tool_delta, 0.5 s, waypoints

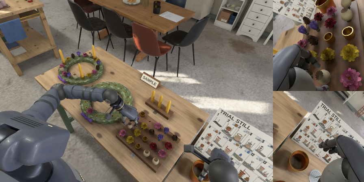R 298 653 226, 0 100 0, 65 0 76, 96, tips 15 -12 123, 21 106 124, 4 106 125, -13 107 122, -28 104 102. L -6 826 508, 0 100 0, -98 0 21, 26, tips 15 -18 124, 15 -76 126, 6 -44 74, -10 -40 66, -21 -39 59. Base. Camera 869, 3 73 68, 100 -4 0

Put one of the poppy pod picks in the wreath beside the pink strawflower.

R500500500 L500501510501500500497t500498500i500502500m500500501r500500500l500500499 B500500500
